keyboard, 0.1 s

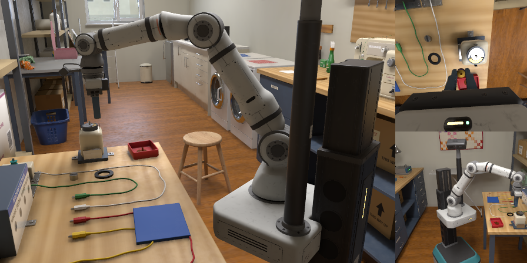R -335 307 1152, 1 100 -1, -28 1 96, 19. Base. Camera 474, 0 31 95, 100 1 0

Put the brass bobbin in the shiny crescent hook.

> a9 f3 w8 x11
